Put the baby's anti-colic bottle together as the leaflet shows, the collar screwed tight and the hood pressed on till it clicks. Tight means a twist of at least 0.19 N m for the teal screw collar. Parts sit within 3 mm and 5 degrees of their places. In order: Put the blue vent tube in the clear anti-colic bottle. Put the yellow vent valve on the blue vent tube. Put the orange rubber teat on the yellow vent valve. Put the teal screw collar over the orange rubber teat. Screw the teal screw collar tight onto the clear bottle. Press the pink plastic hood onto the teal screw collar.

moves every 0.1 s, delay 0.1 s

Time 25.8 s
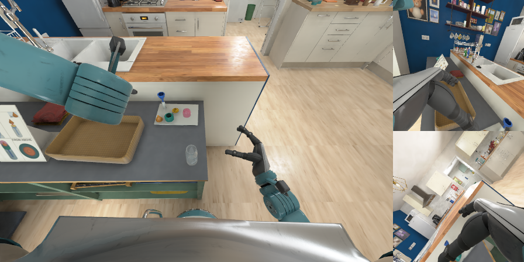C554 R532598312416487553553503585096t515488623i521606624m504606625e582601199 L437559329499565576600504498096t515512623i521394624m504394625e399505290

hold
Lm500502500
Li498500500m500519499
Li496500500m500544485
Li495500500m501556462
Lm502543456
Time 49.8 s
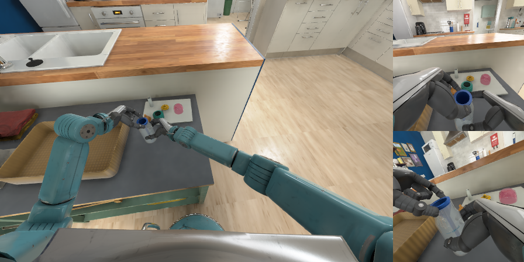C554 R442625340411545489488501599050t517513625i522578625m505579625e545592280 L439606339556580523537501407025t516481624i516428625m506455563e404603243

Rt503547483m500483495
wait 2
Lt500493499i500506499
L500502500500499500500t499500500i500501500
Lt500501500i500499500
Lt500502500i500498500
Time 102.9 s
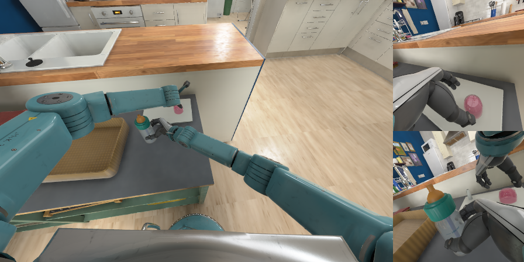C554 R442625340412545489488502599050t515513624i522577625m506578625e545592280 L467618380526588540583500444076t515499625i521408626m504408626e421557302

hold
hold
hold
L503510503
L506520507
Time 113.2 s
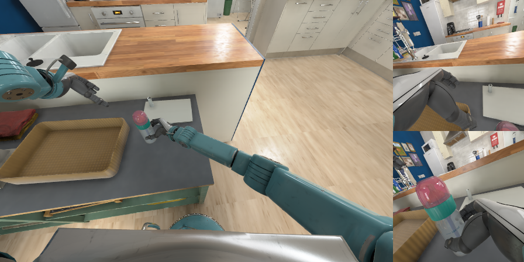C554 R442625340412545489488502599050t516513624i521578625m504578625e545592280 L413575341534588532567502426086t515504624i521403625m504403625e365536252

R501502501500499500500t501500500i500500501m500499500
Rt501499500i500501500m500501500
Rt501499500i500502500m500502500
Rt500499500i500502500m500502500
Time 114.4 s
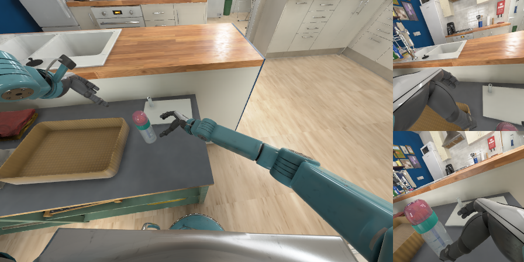C554 R462616343412546489489501599091t515494624i521599626m504601625e565589283 L413574341534588532567502426086t515504624i521403625m504403625e365536251

R527486508t500501500m500499500
R515492505
R506497502
R501499500
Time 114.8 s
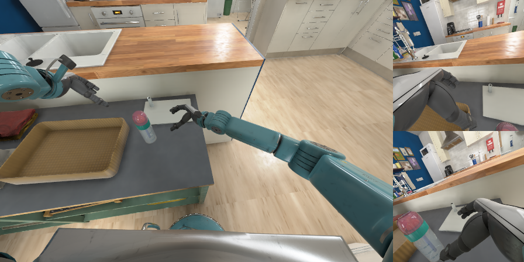C554 R472610346412545489488502599090t515494624i521599625m504599625e576583286 L413575341534588532567502426086t515504624i521403625m504403625e365536251

hold
hold
hold
hold
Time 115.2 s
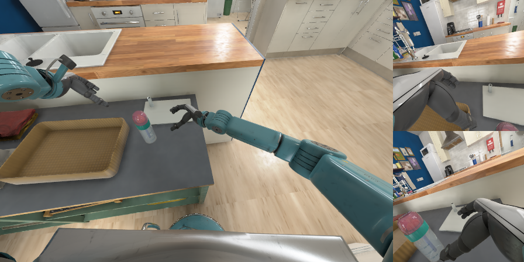C554 R472610346412545489488502599090t515494624i521599625m504599625e577583286 L413575341534588532567502426086t515504624i521403625m504403625e365536251

hold
hold
hold
hold
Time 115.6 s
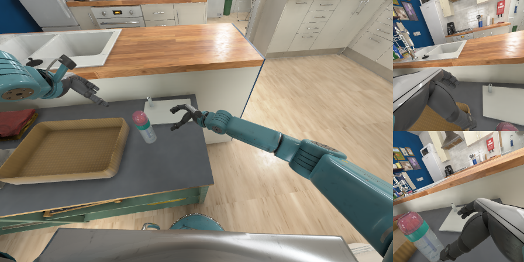C554 R472610346412545489488502599090t515494624i521599625m504599625e577583287 L413575341534588532567502426086t515504624i521403625m504403625e365536252

done
